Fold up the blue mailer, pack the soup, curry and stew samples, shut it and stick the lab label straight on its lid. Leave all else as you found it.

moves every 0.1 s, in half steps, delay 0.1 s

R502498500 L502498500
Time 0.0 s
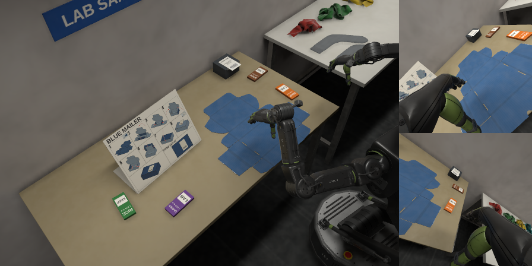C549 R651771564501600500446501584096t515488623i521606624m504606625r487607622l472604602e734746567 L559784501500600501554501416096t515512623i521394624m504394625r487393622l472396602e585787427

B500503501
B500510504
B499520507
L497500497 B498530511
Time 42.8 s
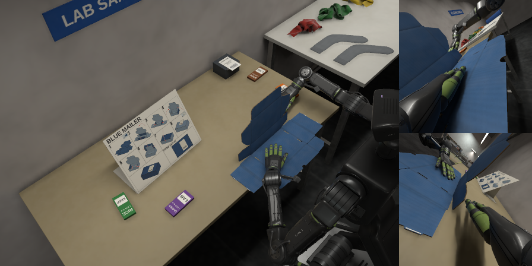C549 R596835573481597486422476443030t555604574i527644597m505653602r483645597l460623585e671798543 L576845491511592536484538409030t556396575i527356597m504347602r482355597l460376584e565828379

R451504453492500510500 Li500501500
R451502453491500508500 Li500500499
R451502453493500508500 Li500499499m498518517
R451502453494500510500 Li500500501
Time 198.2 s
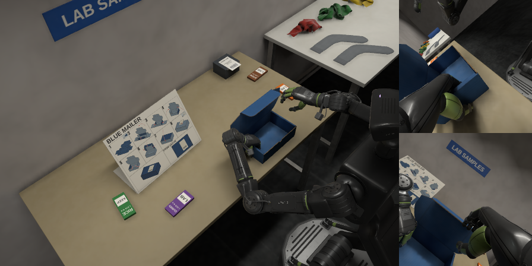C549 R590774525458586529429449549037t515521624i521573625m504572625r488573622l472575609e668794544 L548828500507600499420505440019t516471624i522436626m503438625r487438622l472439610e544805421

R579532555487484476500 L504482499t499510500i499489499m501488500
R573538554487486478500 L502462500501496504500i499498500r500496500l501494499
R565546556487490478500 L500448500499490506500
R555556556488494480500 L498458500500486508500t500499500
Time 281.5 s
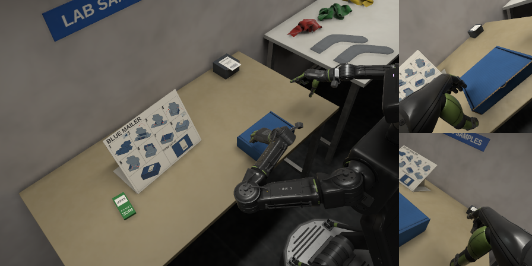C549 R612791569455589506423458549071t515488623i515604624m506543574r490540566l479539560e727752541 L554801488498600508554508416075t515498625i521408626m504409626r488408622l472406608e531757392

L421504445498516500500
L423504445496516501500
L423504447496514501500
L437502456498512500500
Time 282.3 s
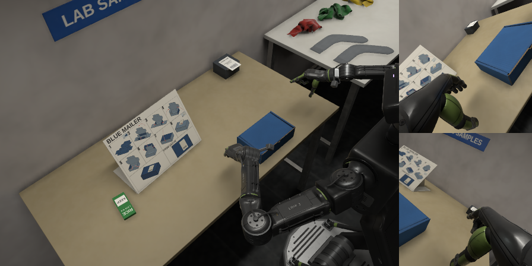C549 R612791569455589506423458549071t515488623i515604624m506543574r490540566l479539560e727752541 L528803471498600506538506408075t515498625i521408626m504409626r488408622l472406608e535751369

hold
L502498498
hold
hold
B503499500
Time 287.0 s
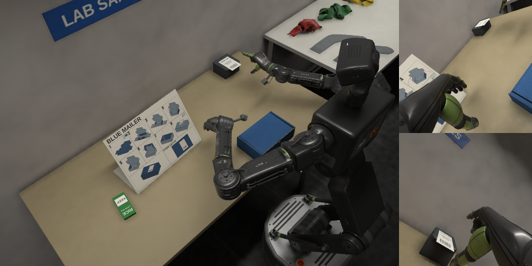C549 R552795629444558560461418542071t515488623i515604624m506543574r490540566l479539560e664793575 L506803511498600505539506408075t515498625i521408626m504409626r488408622l472406608e515751410

hold
hold
R502498502
R505498503
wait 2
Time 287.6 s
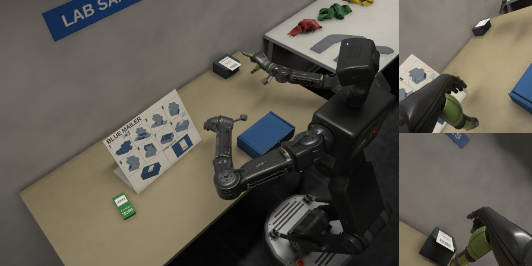C549 R552795629444558560461418542071t515488623i515604624m506543574r490540566l479539560e664793575 L506803512498600505539506408075t515498625i521408626m504409626r488408622l472406608e515751410

hold
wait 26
R500502502t501510502i500495501
R499506504
R497510505t500509501i500495500
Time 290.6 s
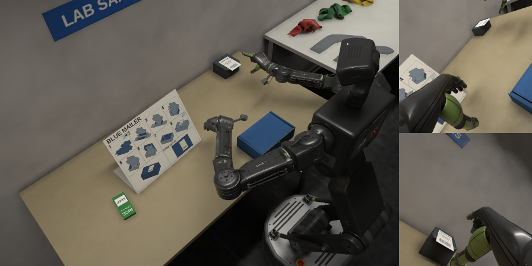C549 R552796630444558560460419542060t515495624i515597626m506543574r490540566l479539560e663793575 L506803512498600505539506408075t515498625i521408626m504409626r488408622l472406608e515751410

R497512505t500505500i500500499
R495514507t500504500i500503499
R495514507t500505500i500504498
R495514507t500505500i500504498
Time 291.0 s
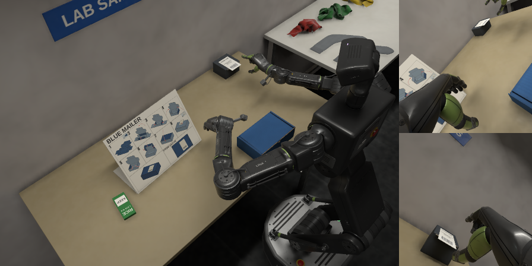C549 R551799631444558560460419542053t515501624i515593627m506543574r490540566l479539560e662794574 L506803512498600505539506408075t515498625i521408626m504409626r488408622l472406608e515751410

R496514509t500504500i500504498
R495514507t500504500i500509498
R495516507t500504500
R496514509t500504500
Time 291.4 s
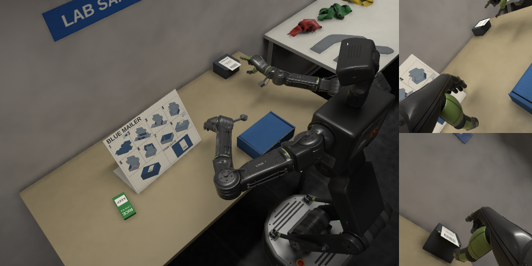C549 R549802633444558560461418542049t515506624i515597626m506543574r490540566l479539560e659795573 L506803512498600505539506408075t515498625i521408626m504409626r488408622l472406608e515751410

R495514507t500504500
R495514507t500504500
R495514507t500504500
R495514507
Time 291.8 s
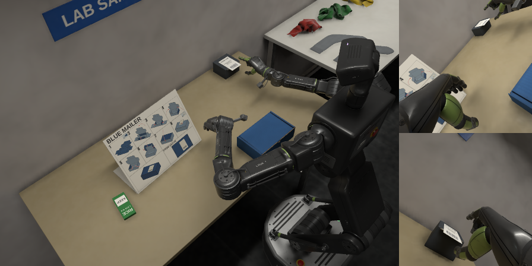C549 R547807635444558560460418542046t515511624i515601625m506543574r490540566l479539560e656797571 L506803512498600505539506408075t515498625i521408626m504409626r488408622l472406608e515751410

R496514509t500503500
R495514507
R495514507t500502500e483498496
R495514507t500502500e483498496
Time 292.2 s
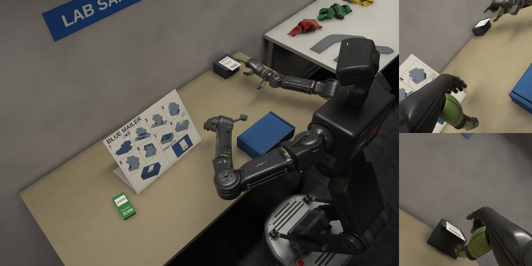C549 R546811637444558560461418542043t516514625i515601625m506543574r490540566l479539560e653797569 L506803511498600505539506408075t515498625i521408626m504409626r488408622l472406608e515751410

R495514507t500499500i500499501e480500494
R492512510t500506499i500492502m500500499r500500498l500500499e478498494
R489510515t500502500i500496500m500500501r500500499l500499500e473492498
R482506520i500497499m500500501r500500501
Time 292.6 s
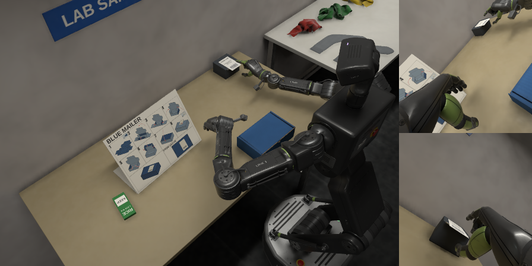C549 R543814640444558560461418542037t515518624i515595627m506543574r490540565l479539559e648797568 L506803511498600505539506408075t515498625i521408626m504409626r488408622l472406608e515751410

R475502528t500501500i500499499r500500501
R473498528i499497500
R479496525i499495500l500501500
R489496517
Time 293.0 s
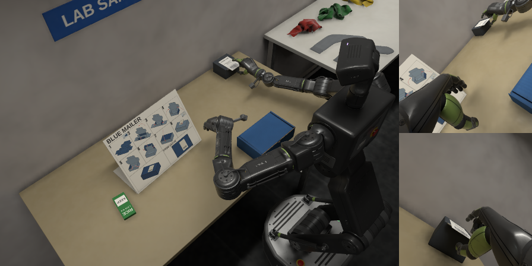C549 R537815646444558560461418542035t516518624i515592626m506543575r490540566l479539560e638790569 L506803512498600505539506408075t515498625i521408626m504409626r488408622l472406608e515751410

Rt499501500i500496500
Ri500496500
R504496499t500496500i501496500
Ri500496500
Ri500496500
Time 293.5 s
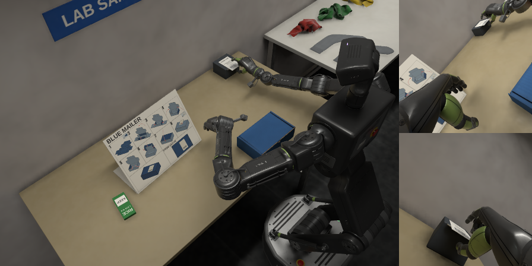C549 R537814647444558560461418542033t515517624i515586625m506543575r490540566l479539560e636789570 L506803511498600505539506408075t515498625i521408626m504409626r488408622l472406608e515751410

Ri500495500
Rt500499500i500495500
Ri500495500
Ri500495500
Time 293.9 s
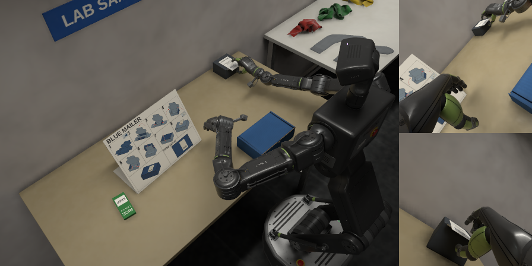C549 R537814647444558560461418542033t515514624i515580626m506543575r490540566l479539560e636789570 L506803511498600505539506408075t515498625i521408626m504409626r488408622l472406608e515751410

Ri500495500
Ri500495500
Ri500495500
Ri500495500
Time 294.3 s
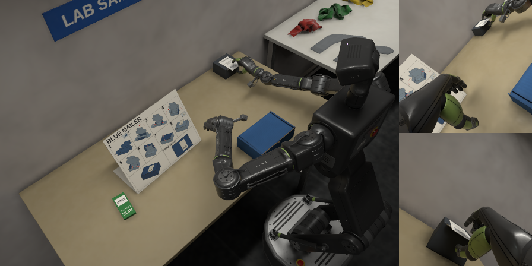C549 R537814647444558560461418542030t515514624i515574626m506543575r490540566l479539560e636789570 L506803511498600505539506408075t515498625i521408626m504409626r488408622l472406608e515751410

Ri500494500
Ri500494500
Ri500494500
R506496499i500494500
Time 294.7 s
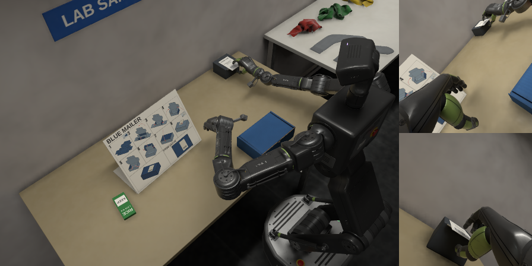C549 R537814647444558560461418542027t515514624i515568626m506543575r490540566l479539560e636789570 L506803511498600505539506408075t515498625i521408626m504409626r488408622l472406608e515751410

Ri500494500
Ri501494500
Ri501494500
Ri501494500
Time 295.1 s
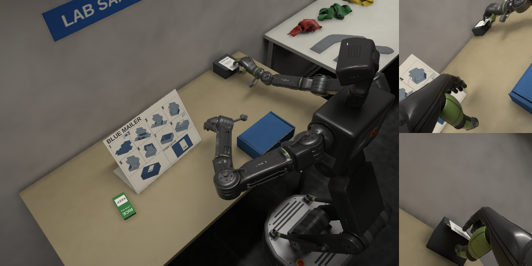C549 R537814647444558560461418542023t515514624i516561626m506543575r490540566l479539560e637789570 L506803511498600505539506408075t515498625i521408626m504409626r488408622l472406608e515751410

Ri500494500
Ri501494499
Rt500508500i501494498m500500499
Rt501517498i502488495m500500497r500500497l500500498
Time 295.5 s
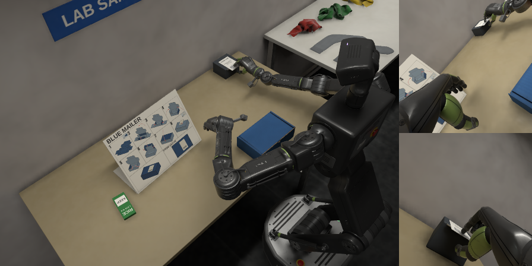C549 R537814647444558560461418542020t515514624i516554626m506543575r490540566l479539560e637789570 L506803511498600505539506408075t515498625i521408626m504409626r488408622l472406608e515751410

Rt500512499i501493497l501500497
R503498497i501495499m500500497r500500497
Rt500501500i501496499m500500497r500501498l500500498
Rt500501500i501495499
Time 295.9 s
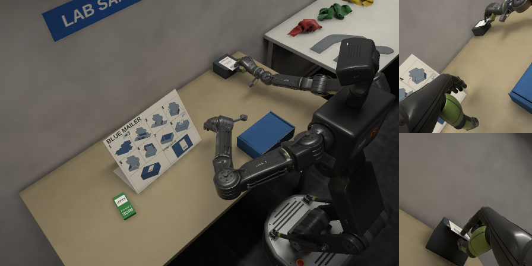C549 R537814647444558560461418542004t515527623i517548624m506544571r490540563l479539557e637789570 L506803511498600506539506408075t515498625i521408626m504409626r488408622l472406608e515751410

Rt500502500i501494498
Rt500503500
hold
hold
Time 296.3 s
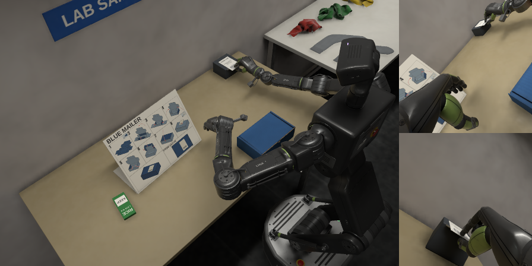C549 R537814647444558560461418542000t516530623i518547624m506544569r490541562l478539556e637789570 L506803511498600505539506408075t515498625i521408626m504409626r488408622l472406608e515751410

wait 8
R503500497
R503496497
R503494497t500502499i501493497
R503494497
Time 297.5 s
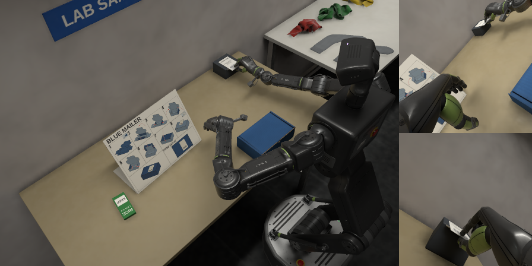C549 R537814647444558560461418542000t515529623i518546624m506544569r490541562l478539556e637790570 L506803512498600505539506408075t515498625i521408626m504409626r488408622l472406608e515751410

R503494497t500504499i500495498
hold
Rr500500499
R504496499t501505499i501493497m500500499l501501499
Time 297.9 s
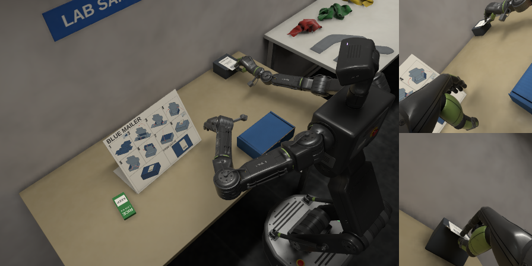C549 R537813647444558560461418542000t515530623i518545624m506544569r490541562l478539556e637790570 L506803511498600505539506408075t515498625i521408626m504409626r488408622l472406608e515751410

Rt501506499i501492497
Rt501507498i502491496m500500498r500501498l500501499
Rt500504501i501504501l500500499
Rt501512497i500504501
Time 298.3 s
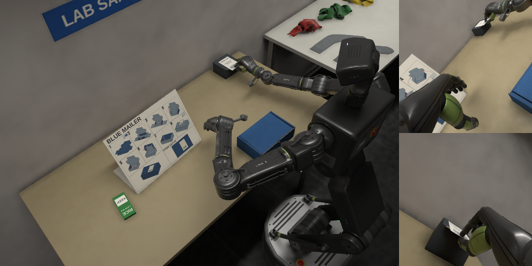C549 R537813647444558560461418542000t516530623i519544623m506544568r490542560l479541555e637790570 L506803511498600505539506408075t515498625i521408626m504409626r488408622l472406608e515751410

Rt501514496
Rt502511496i500499500
Rt501505499i501496499
Ri501494498
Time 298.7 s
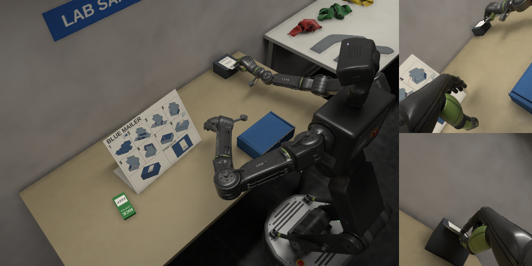C549 R537813647444558560461418542000t516537622i519551626m506544567r490542560l479540554e637790570 L506803511498600506539506408075t515498625i521408626m504409626r488408622l472406608e515751410

hold
hold
hold
hold
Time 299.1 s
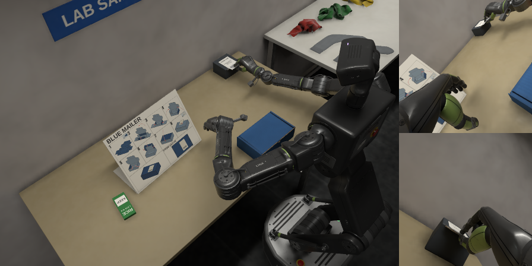C549 R537813647444558560461418542000t516536623i519550625m506544567r490542560l479540554e637790570 L506803511498600505539506408075t515498625i521408626m504409626r488408622l472406608e515751410

R503496497t500503500i499495498m500500506r500498506l500499505
R505494497t501510497i500488495m500500503r500499503l500499503
Rt502517494i502482491m500501499r499500499l500500499
Rm500500497l501501498
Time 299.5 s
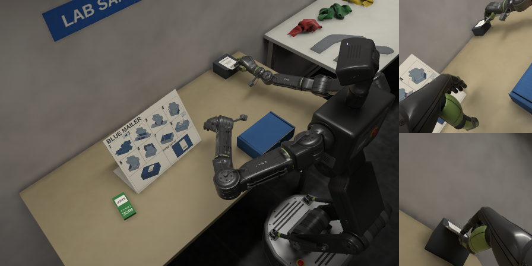C549 R537813647444558560461418542000t515536623i518549625m506544571r490540563l478539557e638790570 L506803512498600505539506408075t515498625i521408626m504409626r488408622l472406608e515751410

Rm500500497l501501498
Rt502516494m500500497r500501497l501501498
Rm500500497
Ri503482492m500500497r500501497l500500498
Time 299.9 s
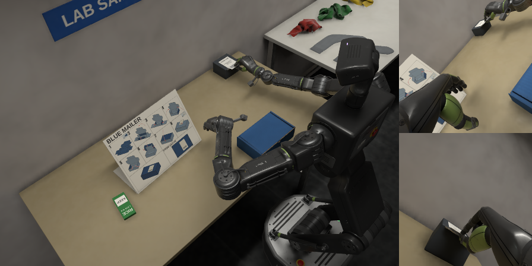C549 R537812647444558560461418542000t515537623i517549625m506544566r490542559l479541554e638790570 L506803511498600505539506408075t515498625i521408626m504409626r488408622l472406608e515751410

Rm500501497l500500498
R507496496
R509494494t501515494i503482491r500501498l500501498
R512490489
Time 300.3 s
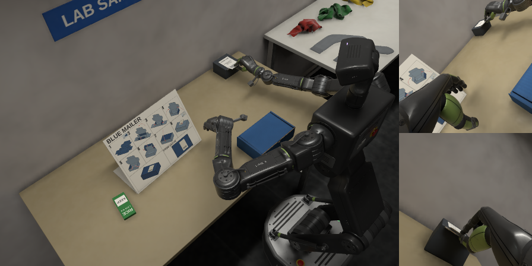C549 R538812646444558560461418542000t515538623i518548625m506545563r490542557l478541551e639791570 L506803512498600505539506408075t515498625i521408626m504409626r488408622l472406608e515751410

R514488487
R514484489
R516480488
R517474486
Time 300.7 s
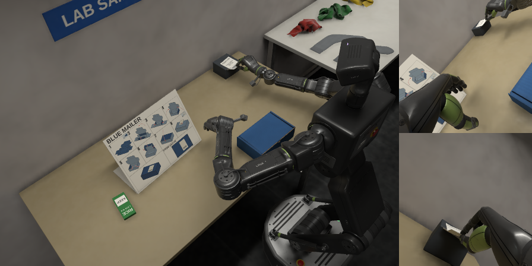C549 R540809644444558560461418542000t514538623i517547624m506545563r490543555l478542551e644794569 L506803511498600506539506408075t515498625i521408626m504409626r488408622l472406608e515751410

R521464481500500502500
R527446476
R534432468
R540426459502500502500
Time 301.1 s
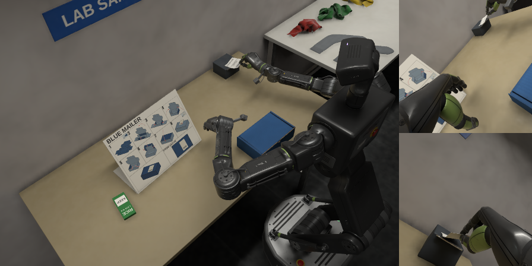C549 R545798638444557560461418542000t513538623i517547624m506545563r490543555l478542551e654794573 L506803512498600505539506408075t515498625i521408626m504409626r488408622l472406608e515751410

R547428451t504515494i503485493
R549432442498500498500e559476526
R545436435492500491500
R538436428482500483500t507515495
